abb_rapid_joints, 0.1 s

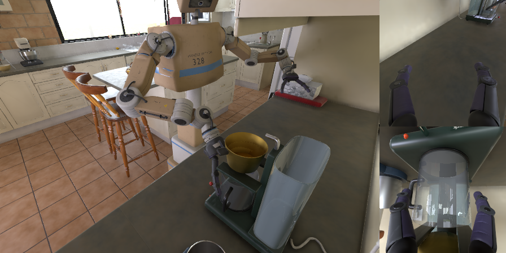R joints 35 51 -45 97 -24 -53 -4, 562 -399 111, 77 -17 -62, 21 98 0, 126, tips 0 -75 146, 0 74 147. L joints 19 52 2 82 -68 12 122, 481 365 169, 59 -67 -45, -76 -65 -4, 126, tips 0 75 146, 0 -74 147. Torso joints 631. Camera 734 -768 562, -60 59 -54, 71 70 -3
T_ROB_R: MoveAbsJ [34.9,50.9,-44.8,97.0,-24.1,-52.9,-3.6], vmax, fine, tool0;
T_ROB_R: g_MoveTo 126.1;
T_ROB_R: Set_thumb [0.0,-74.9,146.3];
T_ROB_R: Set_index [0.0,74.2,146.8];
T_ROB_L: MoveAbsJ [18.6,52.1,2.1,82.1,-68.3,11.6,122.4], vmax, fine, tool0;
T_ROB_L: g_MoveTo 126.1;
T_ROB_L: Set_thumb [0.0,74.6,146.0];
T_ROB_L: Set_index [0.0,-74.1,146.5];
Set_torso [631.3];

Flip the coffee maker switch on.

T_ROB_R: MoveAbsJ [32.3,54.0,-39.9,106.7,-33.5,-57.6,4.7], vmax, fine, tool0;
T_ROB_R: g_MoveTo 125.9;
T_ROB_R: Set_thumb [0.0,-74.8,146.4];
T_ROB_R: Set_index [0.0,74.9,146.1];
T_ROB_L: MoveAbsJ [18.5,52.2,2.2,82.2,-68.4,11.6,122.4], vmax, fine, tool0;
